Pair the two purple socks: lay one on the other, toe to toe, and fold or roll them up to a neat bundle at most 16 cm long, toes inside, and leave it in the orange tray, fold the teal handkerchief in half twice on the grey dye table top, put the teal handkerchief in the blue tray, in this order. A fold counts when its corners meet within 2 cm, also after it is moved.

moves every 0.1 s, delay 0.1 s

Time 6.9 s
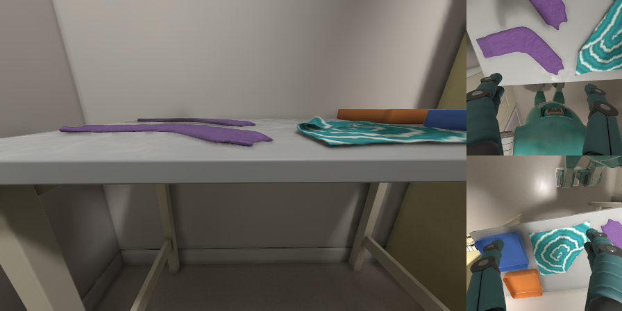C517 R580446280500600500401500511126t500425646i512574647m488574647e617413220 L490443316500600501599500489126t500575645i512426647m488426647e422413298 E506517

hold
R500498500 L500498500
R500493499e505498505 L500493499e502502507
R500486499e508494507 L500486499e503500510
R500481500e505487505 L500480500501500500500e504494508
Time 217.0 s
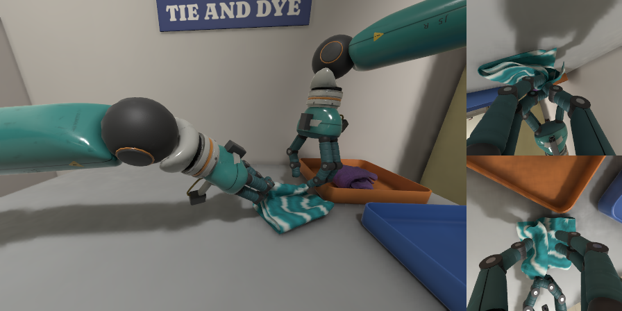C517 R541539327490599496541500409034t500474645i512525646m488525647e601467279 L517537320569552550463466586000t500505646i512493648m488501645e402509283 E506517

R499512500
R499513500
R499513500
R499510500500499500500
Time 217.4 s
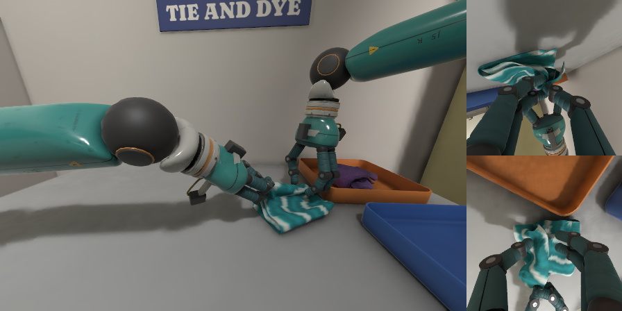C517 R541544327490599496541500409034t500474645i512525646m488525647e600470279 L517537320569552550463466586000t500505646i512493648m488501645e402509283 E506517

R499506500
R499503500
hold
hold
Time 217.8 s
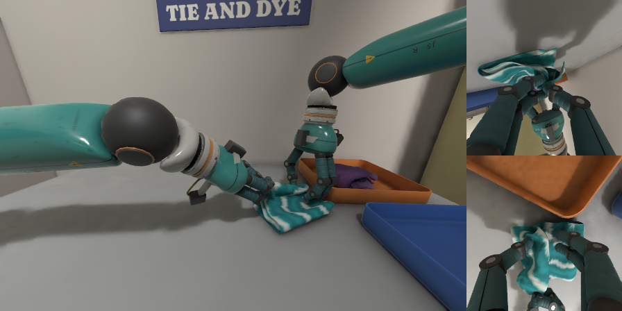C517 R540546327490599496541500409034t500474645i512525646m488525647e599471280 L517537320569552550463466586000t500505646i512493648m488501645e402509283 E506517

Rt500504500i500497500m500496500
Rt500505500i500496500m500495500
Ri500496500m500495500
Rt500505500i500496500m500495500
Rt500505500i500496500m500495500
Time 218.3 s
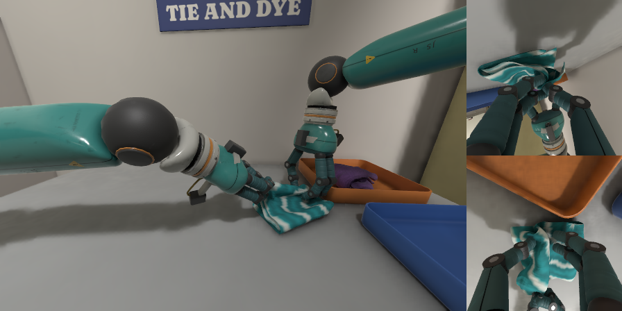C517 R540546327490599496541500409025t500478645i512521646m488520647e599471280 L517537320569552550463466586000t500505646i512493648m488501645e402509283 E506517

Rt500505500i500496500m500495500
Rt500505500i500496500m500495500
Rt500505500i500496500m500495500
Rt500505500i500496500m500495500
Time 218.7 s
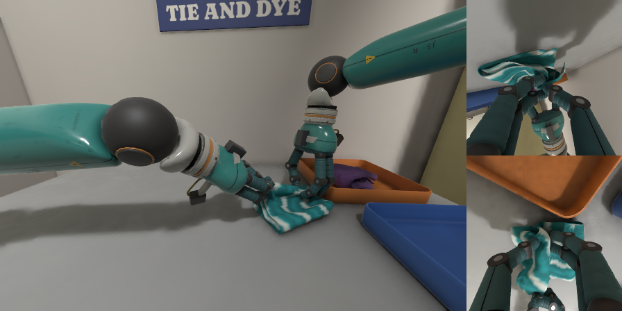C517 R540546327490599496541500409013t500485645i512516646m488514647e599471280 L517537320569552550463466586000t500505646i512493648m488501645e402509283 E506517

Rt500505500i500496500m500495500
Rt500505500i500496500m500495500
Rt500505500i500496500m500495500
Rt500505500i500496500m500495500
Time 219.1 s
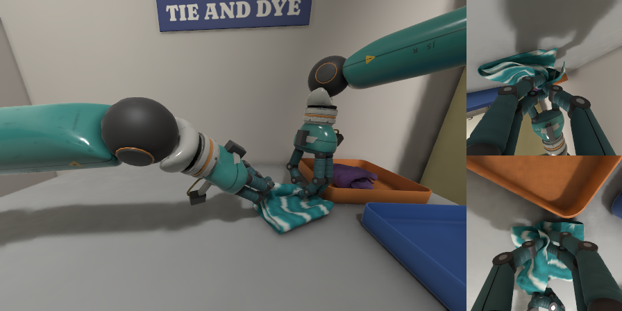C517 R540546327490599496541500409003t500490645i512512646m488509647e599471280 L517537320569552550463466586000t500505646i512493648m488501645e402509283 E506517

Rt500505500i500495500m500494500
Rt500506499i500495500m500493499
Rt500502499i500494500m500492499
Ri500493499m500496498
Ri500492499
Ri500492498
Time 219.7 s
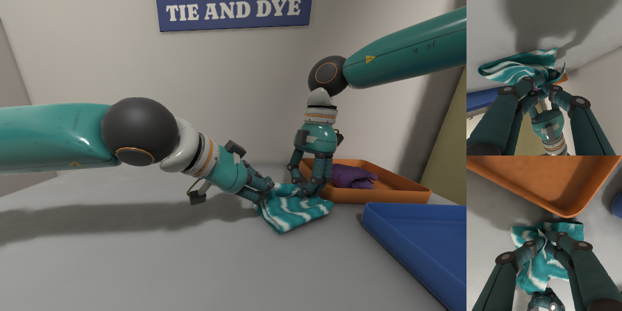C517 R540546327490599496541500409000t500490647i512508648m488506648e599471280 L517537320569552550463466586000t500505646i512493648m488501645e402509283 E506517

Rt500508497i500495497m500492497
Rt500513494i500492495m500488495
Rt500517492i500489494m500485494
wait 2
R500499500503500501500 L500500499499500501500
R500497500506500502500 L500500499499500502500
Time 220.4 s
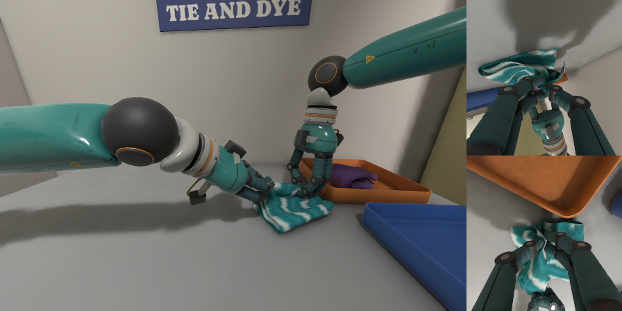C517 R540546327490599496541500409000t500491647i512507647m488506648e599471280 L517537320569552550463466586000t500505646i512493648m488501645e402509283 E506517

R500495499510500504500 L500500499500499503500
R500493499513500506500 L499501499499498504500
R500492499515500507500 L499500499499498505500
R500492499516500508500 L499499499499498505500
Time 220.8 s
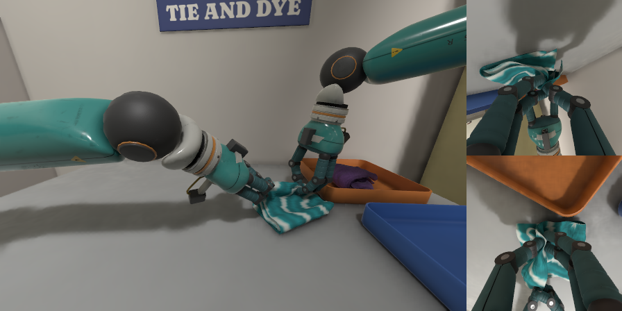C517 R540544327485598510541515410000t500491647i512507647m488506648e606470275 L517538320566556551463465586000t500505646i512493648m488501645e403508284 E506517

R500493499516500508500 L499500499499498505500
R500493499515501507500 L500500499499498505500
R499494500511500505500 L500500499
R499496500507500503500 L499500500500499502500
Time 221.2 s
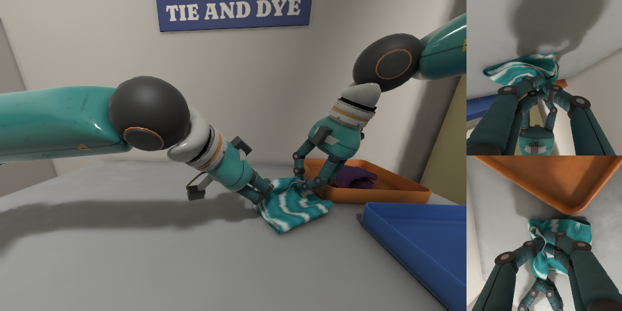C517 R540541328474591533537540416000t500491647i512507647m488506648e615470268 L516538319560561552464463586000t500505646i512493648m488501645e406507287 E506517

R500499500504500502500
L500500500
R500500500e499496501
hold
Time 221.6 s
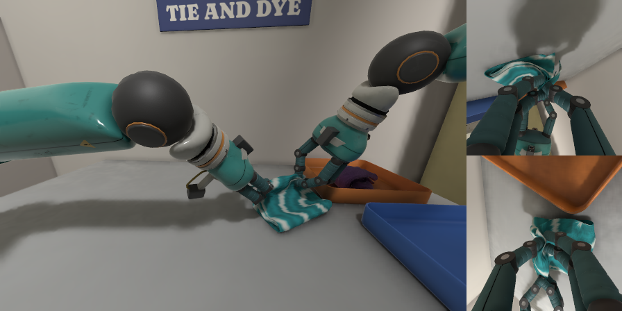C517 R540540328471588539536547420000t500491647i512507647m488506648e617471265 L516538319558562552464463585000t500505646i512493648m488501645e407507287 E506517

hold
hold
L500500500501501500500
R500501500501500500500 L499500501503502499500
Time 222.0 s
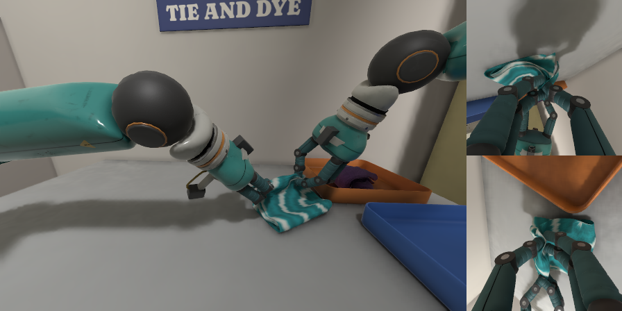C517 R540539328471588539536547420000t500491647i512507647m488506648e617469266 L516538319559562552464463585000t500505646i512493648m488501645e407507287 E506517

R500501499502500501500 L497501501507502499500
R500501499502500502500 L496501500509503498500
R500501499503500501500 L498500499509504497500e494538470
R500501500503500501500 L499500499510504497500e506572445
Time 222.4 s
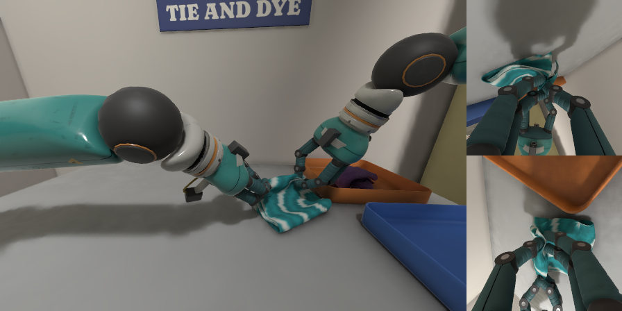C517 R540540328470586541535550421000t500491647i512507647m488506648e618470265 L515538320562555556466454582000t500505646i512493648m488501645e404508285 E506517

R500502499503500502500 L496502500510503498500e517580430
R500502499503500502500 L493502502510503498500e521562434
R500500500503500501500 L494501502509502498500e514535454
L496502501507501499500e506516475
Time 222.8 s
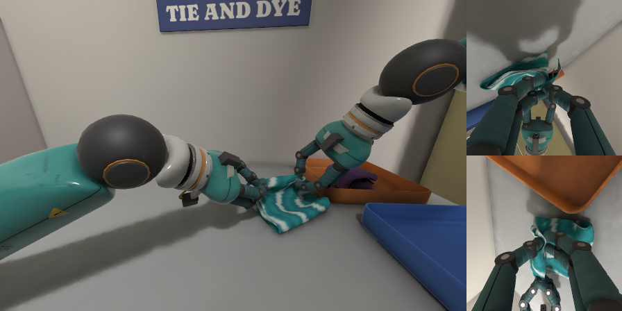C517 R539541327468583545534555423000t500491647i512507647m488506648e619472263 L513538320567545559468445577000t500505646i512493648m488501645e409537259 E506517

L498501501504501499500e502507489
hold
L500500499
hold
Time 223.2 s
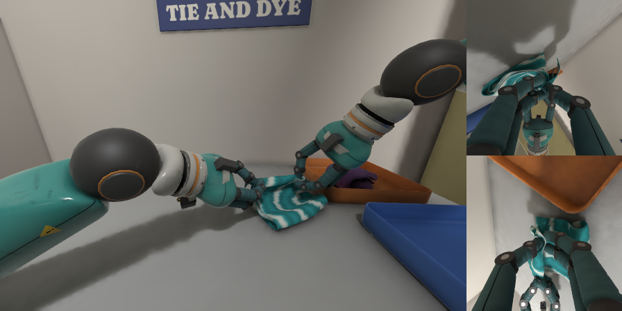C517 R539540327468583546534555424000t500491647i512506647m488506648e620472263 L513538321568541561468441575000t500505646i512493648m488501645e411542252 E506517

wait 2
R500501500
R500502500499500500500 L500501499499500501500
R500502500497500499500 L500502498497499501500
R500503501494500497500 L501504497495498500500
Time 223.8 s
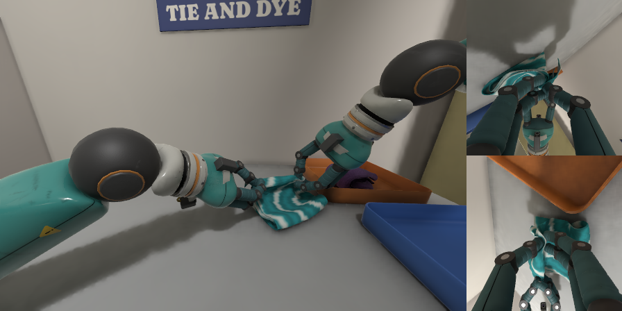C517 R539541327468583545534555423000t500491647i512506647m488506648e619472263 L513538320568541561469442575000t500505646i512493648m488501645e411542253 E506517

R499505502491500496500 L501505496493498500500
R499507501490500495500 L500506496492498500500
R499506501490500495500 L501505496492498500500
R500504500492501496500 L501505497494498501500
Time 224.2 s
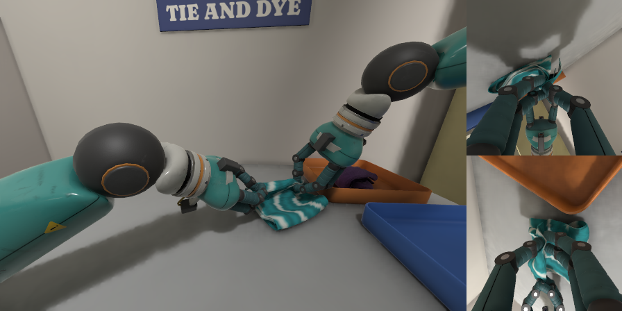C517 R539543328473590535537543418000t500491647i512507647m488506648e615471267 L513540319566547558466449579000t500505646i512493648m488501645e413543253 E506517

R500502500495500498500 L500503498496499500500
R500502500498500499500 L500501499498500500500
hold
hold
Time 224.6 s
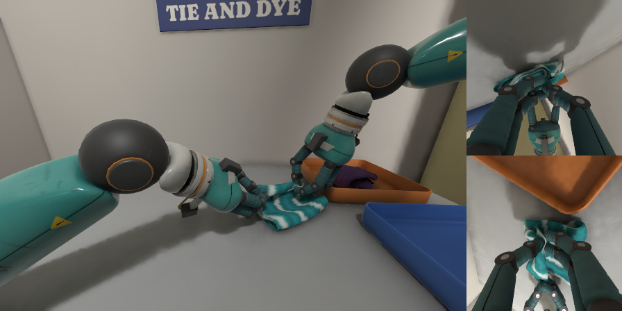C517 R539544327476593527538535414000t500491647i512507647m488506648e612471270 L513542318565551556465454582000t500505646i512493648m488501645e415543253 E506517

hold
R500500501499500500500 L499500500498500499500
R500500501497500499500 L499501500495500498500
R500501502495500498500 L500501500492500497500
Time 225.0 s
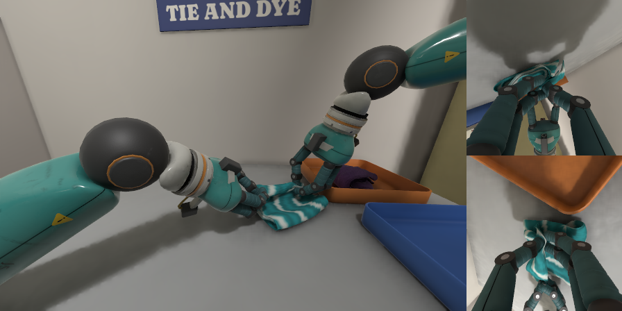C517 R539545327477594526538534414000t500491647i512507647m488506648e612471270 L513542318566552555465457583000t500505646i512493648m488501645e415543253 E506517

R499502502493500497500 L500502499490499497500
R499502502492500496500 L500502499489499496500
R499502502492500496500 L500501499489500496500
R499501501494500497500 L499501499491500497500
